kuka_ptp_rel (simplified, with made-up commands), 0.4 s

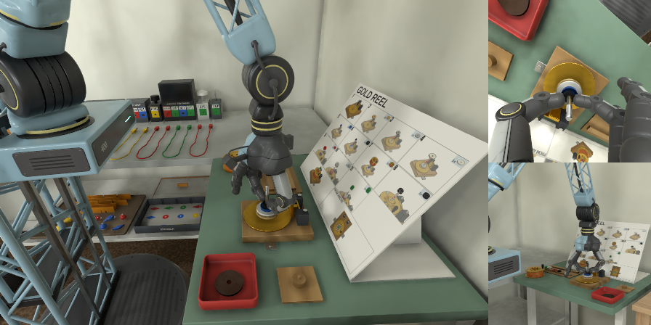R joints 38 31 20 126 -24 26 -112, 541 -178 58, 1 0 -100, -40 92 0, 13, tips 0 -20 158, 30 94 176, 0 16 160, -30 95 176. Torso joints 485. Camera 444 -643 420, 9 88 -47, 99 -12 -4

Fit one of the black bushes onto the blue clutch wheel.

PTP_REL {A1 0.85, A2 -1.19, A3 0.99, A4 0.06, A5 0.74, A6 1.15, A7 -0.64}
GRIP(16.1)
SET_thumb({thumb_x 0.0, thumb_y -4.3, thumb_z 0.8})
SET_middle({middle_x 0.0, middle_y 5.0, middle_z 1.1})
